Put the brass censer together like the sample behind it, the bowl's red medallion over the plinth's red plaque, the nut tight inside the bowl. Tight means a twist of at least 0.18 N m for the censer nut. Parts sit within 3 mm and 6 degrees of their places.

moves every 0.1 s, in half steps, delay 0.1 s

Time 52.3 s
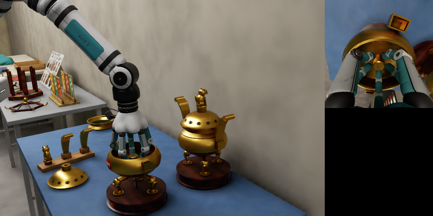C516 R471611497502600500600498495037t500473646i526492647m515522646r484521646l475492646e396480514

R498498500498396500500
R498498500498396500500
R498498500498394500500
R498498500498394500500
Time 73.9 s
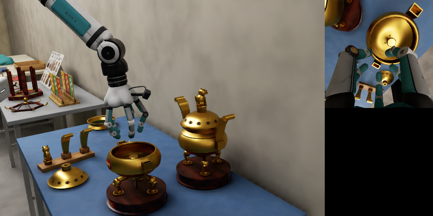C516 R465593517513599499402512487067t500459647i539488647m524533646r475535647l461486647e380462525

R467494598499472482500t500489500i512496500m507510500r493509500l489497500
R467498598499472480500t500489500i511496500m507510500r493510500l489497500
R467500598501472480500t500489500i511496500m507510500r493510500l489497500
R467504598501470482500t500489500i511496500m507510500r493510500l488497500
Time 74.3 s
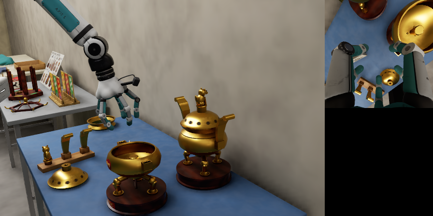C516 R458592539527596502409526466095t500445647i552483647m532544647r467546647l448483647e372456534

R467508598501470486500t500489500i511496500m507510500r493509500l488496500
R469510598501470488500t500489500i511496500m507510500r493509500l488496500
R468510596499470492500t500489500i511497500m507509500r493509500l489496500
R468512596500470496500t500488500i511497500m507509500r493510500l489497500
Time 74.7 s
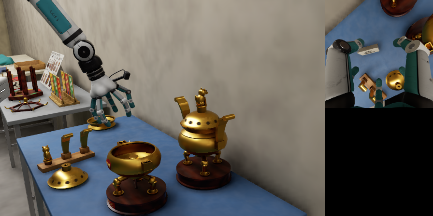C516 R452594558535593508421534449120t500432647i564479647m540555647r459556647l436479647e369455540

R469514598500472500500t500488500i511497500m507509500r493510500l489497500
R469516598498472500500t500490500i511496500m506509500r493509500l489497500
R469518598498470500500t500493500i510497499m505508499r495507499l491497499
R469518598498470500500t500495500m503505500r498503500
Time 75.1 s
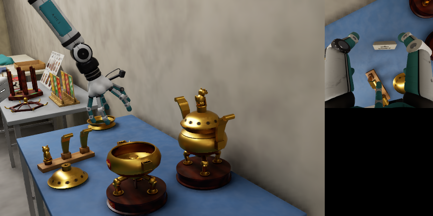C516 R446597580534593514435534432150t500417647i578475647m549566647r450569647l422475647e369456548

R471520598498472500500
R468520596500472500500
R468522596498472502500
R470522596496472504500
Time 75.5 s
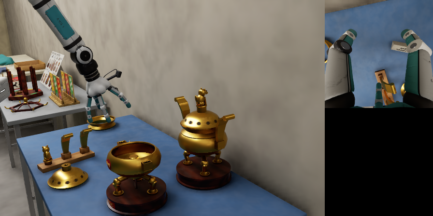C516 R438603605530593520453532417158t500412647i583473646m552571647r448572647l417473646e370462561

R470524596494474504500
R470524596492474507500
R470526596489474511500
R470526596487476515500
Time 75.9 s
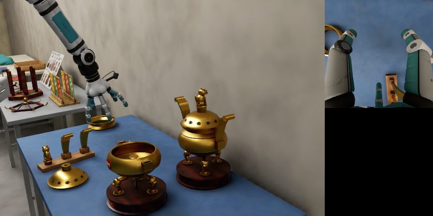C516 R432608624523595519468526409158t500412647i584473646m552571647r448572647l417473646e371467570

R472528596483476517500
R472528596481476517500
R472528596483478515500
R470530594485480513500
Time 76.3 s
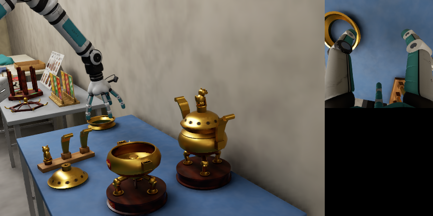C516 R426615646508599509483510402158t500412647i584473646m552571647r448572647l417473646e373481585

R470532594487480511500
R472534594490482507500
R472534590496484502500
R474532584502486500500
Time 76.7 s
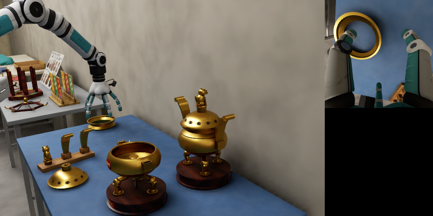C516 R419623669499600497500497400158t500412647i584473646m552571647r448572647l417473646e372506601

R478528568506490498500
R485522545506494498500
R492512523
hold
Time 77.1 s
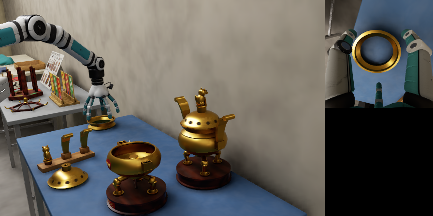C516 R415629682500600499506499400158t500412647i584473646m552571647r448572647l417473646e370516605

R498498500
hold
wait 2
R498496496
hold
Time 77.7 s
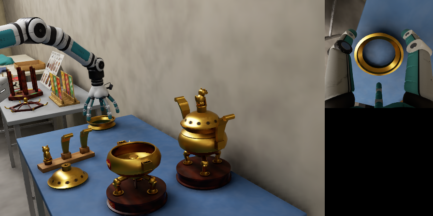C516 R414630683500600500506500400158t500412647i584473646m552571647r448572647l417473646e369517606

R500496496
hold
hold
hold
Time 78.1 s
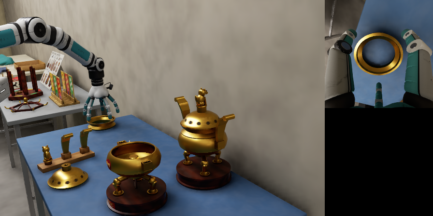C516 R415630683500600500506500400158t500412647i584473646m552571647r448572647l417473646e369517606

R496506496502498500500
R496516496
R496528496
R496536498
R498532498
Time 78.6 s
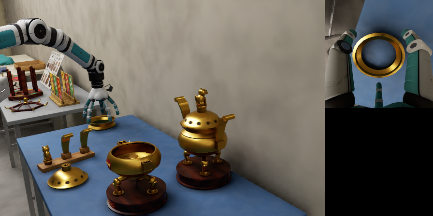C516 R414634683500600501507501400158t500412647i584473646m552571647r448572647l417473646e370519606

R498522496
hold
R498500498
hold
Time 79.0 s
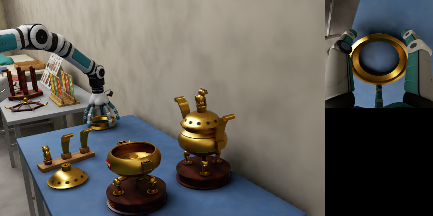C516 R414639683500600501507501400158t500412647i584473646m552571647r448572647l417473646e370524606

hold
Rt500501500i497501501m499499500r500499500l502500501
Rt500505500i494502501m497496500r503496500l505502501
Rt500508500i491503500m495494500r505494500l509503500
Rt500510500i490503500m494492500r506492500l510503500
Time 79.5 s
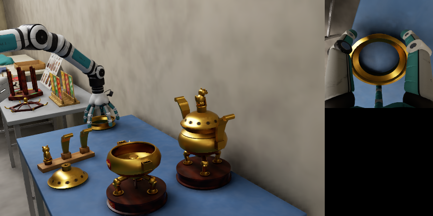C516 R414639683500600501507501400153t500416647i580474647m550568647r450569647l420474647e370524606

Rt500509499i490503499m494492499r506492499l509503499
Rt500507500i490503500m494491500r506492500l501500500
Rt500499500i499500500m501500500r499500500l501500500
Rt500506502i484505502m491487502r509487502l518506502
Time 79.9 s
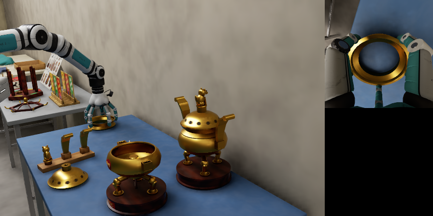C516 R414639683500600501507501400136t500424646i571477646m544561646r455562646l427476646e370524606

Rt500520503i467511500m480473501r520472501l537512500
Rt500530502i455515496m473462497r528462497l546515496
R498492498t500529501i456514495m474464496
R498478496r525464497
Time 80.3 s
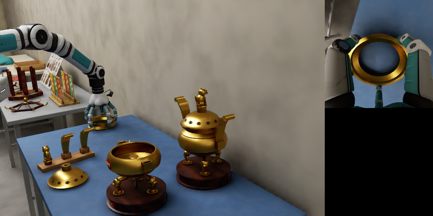C516 R414639683500600501507501400132t500424648i569478647m543559647r457560647l430477647e370524606

R500460494
R505432480t500529501m475466497
R509412461r524464497
R516412439500498500500
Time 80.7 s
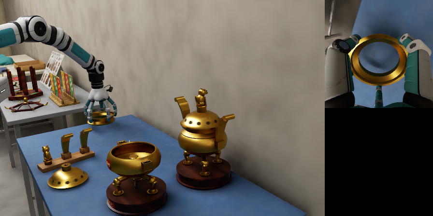C516 R415630680500600501507501400131t500424648i569477647m542558647r457559647l430477647e370516605

R523426418500498500500
R528440406500498500500
R527448402
R527456400498498500500i457512496r523464497
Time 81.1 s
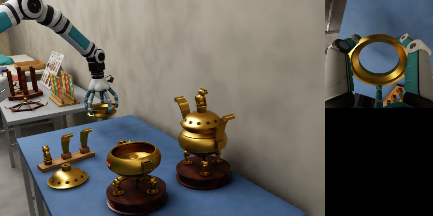C516 R421616662500600502509502400131t500424648i569478647m542558647r457559647l430476647e372494596

R527460398498498500500
R529464396498496500500
R529466396
R529468396500498500500
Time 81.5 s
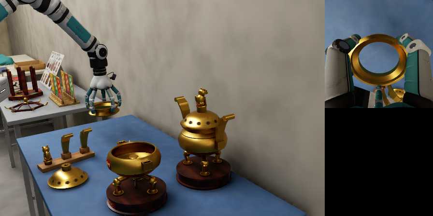C516 R428608637500600501511501401131t500424648i569477647m542558647r457559647l430476647e374478581

R529470396500498500500
R531472396498496500500
R531474396498496500500
R529474394
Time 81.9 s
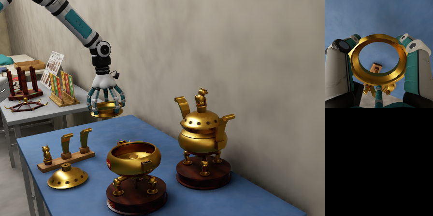C516 R435604617500600501513501401131t500424648i569477647m542558647r457559647l430476647e376472571

R529476394500498500500i457511495m476466497r522463497l544514496
R529476394500496500500
R531476396498496500500
R531476396
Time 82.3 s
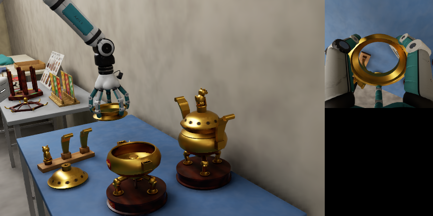C516 R443599591500600502516502401131t500424648i568477647m542558647r457559647l430476647e377465557

R529478394498498500500
R529478394500496500500
R531478396
R529480394498498500500
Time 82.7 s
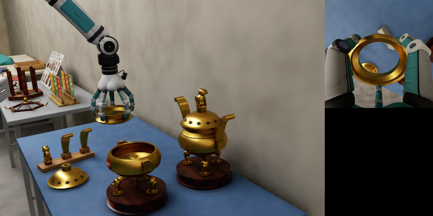C516 R449596571500600502518502402131t500424648i568477647m542558647r457559647l430476647e378463548

R529480394498496498500i456510496m477465497r522463497
R531478394
R531480394500498500500
R531482394500496500500
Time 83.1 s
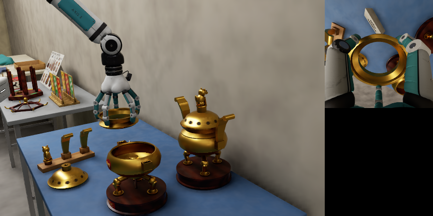C516 R456593548500600502520502402131t500423648i568477647m543558647r457559647l430476647e380462538

R529484396
R531484396498498500500
R529488394498498500500
R531490392
